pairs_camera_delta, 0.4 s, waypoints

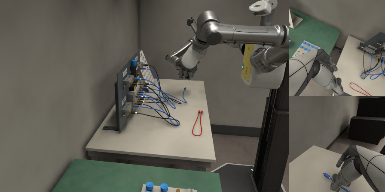R 333 -146 2092, -6 57 82, 100 8 2, 12, tips 16 31 122, 18 70 123, 7 47 80, -11 44 72. L 193 -110 1070, 25 35 90, 67 -74 10, 12, tips 16 -31 122, 18 -71 124, 7 -47 80, -11 -43 71. Base. Camera 759, 0 -93 -37

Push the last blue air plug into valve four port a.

R: position x=+10 y=+46 z=+43 rotation rx=+0.3 ry=+14.8 rz=+0.7 thumb thumb_x=+0 thumb_y=+0 thumb_z=+0 index index_x=+0 index_y=+1 index_z=+0 middle middle_x=+0 middle_y=+0 middle_z=+0 ring ring_x=+0 ring_y=-1 ring_z=+0 | L: position x=+0 y=-1 z=+0 rotation rx=+0.0 ry=+0.0 rz=+0.0 grip=+1 thumb thumb_x=+0 thumb_y=+0 thumb_z=+0 index index_x=+0 index_y=+0 index_z=+0 middle middle_x=+0 middle_y=-1 middle_z=+0 ring ring_x=+0 ring_y=+0 ring_z=+0 | base forward=+0 left=+0 turn_left=+0.0
